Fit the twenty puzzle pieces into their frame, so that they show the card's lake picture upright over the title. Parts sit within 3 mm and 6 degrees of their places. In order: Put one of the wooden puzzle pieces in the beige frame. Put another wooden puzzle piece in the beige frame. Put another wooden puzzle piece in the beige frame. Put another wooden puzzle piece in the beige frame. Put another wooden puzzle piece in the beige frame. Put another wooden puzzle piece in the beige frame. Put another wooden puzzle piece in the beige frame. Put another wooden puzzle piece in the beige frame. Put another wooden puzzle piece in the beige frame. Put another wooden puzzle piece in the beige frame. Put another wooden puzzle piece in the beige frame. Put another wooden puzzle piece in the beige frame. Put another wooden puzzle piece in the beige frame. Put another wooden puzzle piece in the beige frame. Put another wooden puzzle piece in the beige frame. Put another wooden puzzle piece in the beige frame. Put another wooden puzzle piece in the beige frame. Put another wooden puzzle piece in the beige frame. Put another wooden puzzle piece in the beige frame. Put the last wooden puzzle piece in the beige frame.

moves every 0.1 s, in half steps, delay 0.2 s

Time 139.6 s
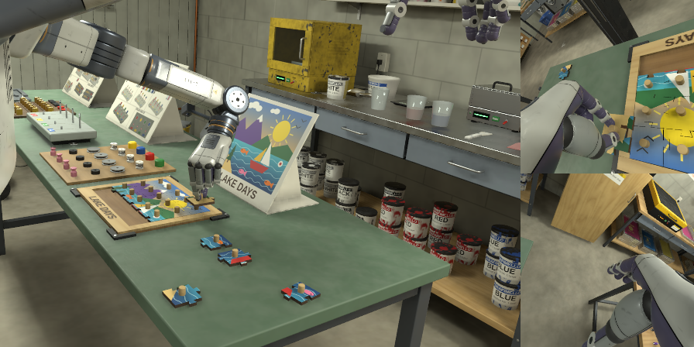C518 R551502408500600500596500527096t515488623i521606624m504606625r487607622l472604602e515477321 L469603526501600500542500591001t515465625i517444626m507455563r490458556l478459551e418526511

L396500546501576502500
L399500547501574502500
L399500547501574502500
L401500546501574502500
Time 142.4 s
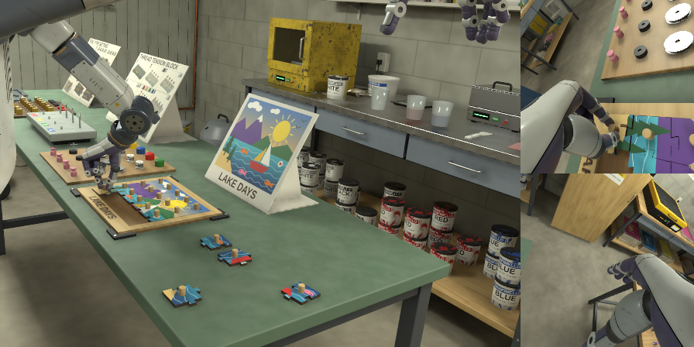C518 R550502408500600500596500527096t515488623i521606624m504606625r487607622l472604602e515477321 L409612552499600502594502466001t515465624i516443626m507456566r490458558l478460553e383507512

L500504500t500497499i500504499
L500506500t500499500i500501500
Lt500502500i500498500
L500502500t500504500i499495500
L500488500t500510499i499488499m500500502r500500502l500500502
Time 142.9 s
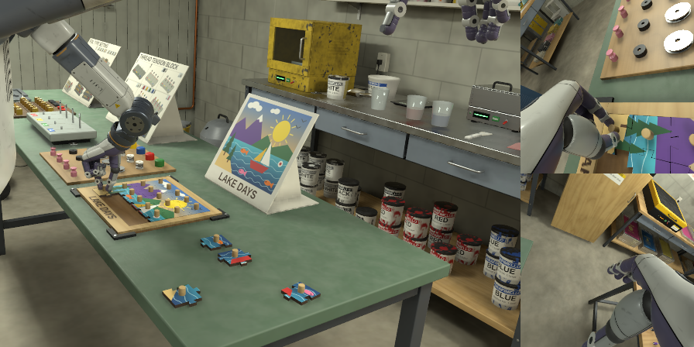C518 R550501408500600500596500527096t515488623i521606624m504606625r487607622l472604602e515477321 L409612552499600502594502466002t515466625i516443626m507456566r490458558l478460553e383507512

L504472495500498500500t500513500i499485499m500502504l501501504
L515458475500486500500t500507500i500491499m500501504
L527456450499472498500t500501500i500498500m500501504r500500502l501501504
L545466424499456498500i500502500m499499504l500500502
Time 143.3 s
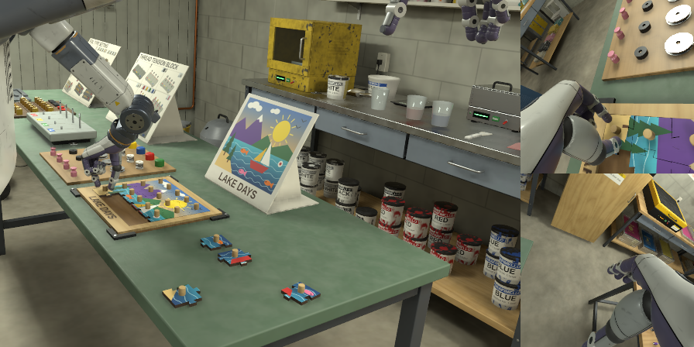C518 R550502408500600500596500527096t515488623i521606624m504606625r487607622l472604602e515477321 L409609551499600502594502467018t515477624i515429625m507457569r490458560l478460556e382505511

L556482404498444501500r500500502l500500502
L563496394498436501500r500500502
L564500391498434501500m500500501r500500502
L564500391497436499500r500500502
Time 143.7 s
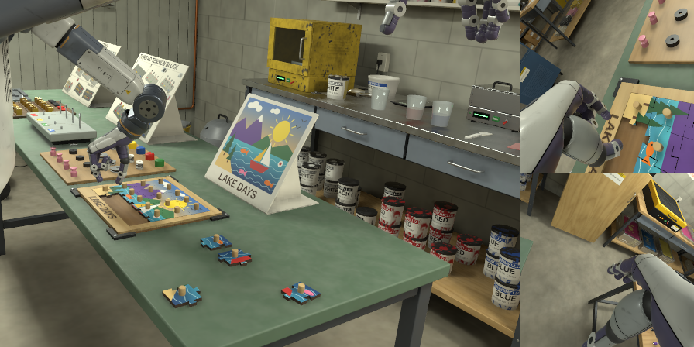C518 R550501408500600500596500527096t515488623i521606624m504606625r487607622l472604602e515477321 L419603535499600502600501499018t515476624i515430625m506456573r490458563l478461559e385507512

L565500389499436498500
L563500387499434498500r500501501
L565502389497434499500r500501501
L564502391497434499500e529512504
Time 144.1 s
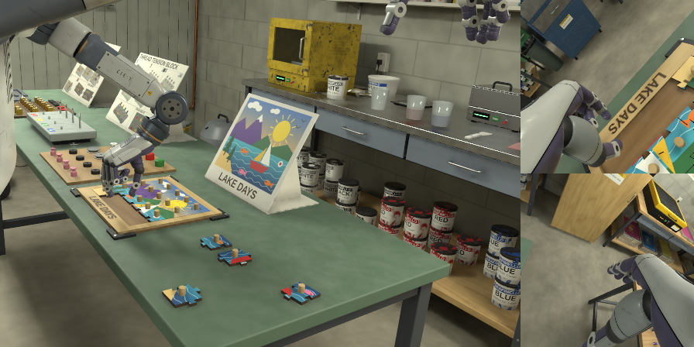C518 R550501408500600500596500527096t515488623i521606624m504606625r487607622l472604602e515477321 L432603514499600502591500542018t515476624i515430625m506457574r490459565l478461559e391512513

L565502389497434499500
L565500389499434498500
L562502388499434498500
L563500387499434498500
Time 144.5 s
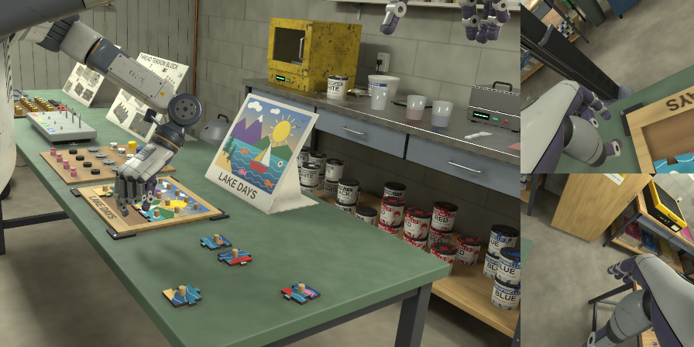C518 R551502408500600500596500527096t515488623i521606624m504606625r487607622l472604602e515477321 L445603492499600500563501578018t515476624i515430625m506457574r490459566l479461559e396515514

L565500389499434498500
L565500389499434498500
L563502390499436498500
L563504390499436498500
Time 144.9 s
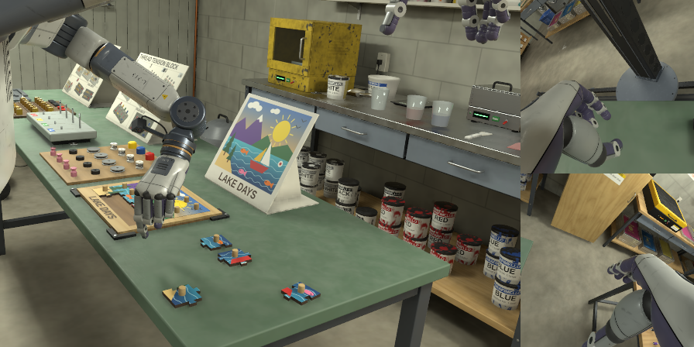C518 R550502408500600500596500527096t515488623i521606624m504606625r487607622l472604602e515477321 L458603470499600501523500597018t515476624i515430625m506457574r490459566l479461559e400518514

L562508392501436497500
L552516409499446496500e540526495
L541524429498458497500e540528492
L524526460499476498500e527522494
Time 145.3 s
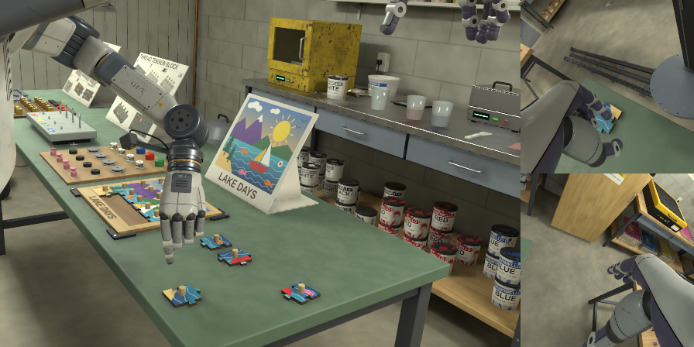C518 R550502408500600500596500527096t515488623i521606624m504606625r487607622l472604602e515477321 L470604449499600501480499598018t515476624i515430625m506457574r490459566l479461559e408524513

L509522482499490498500e514514495
L502512496
hold
L500502500
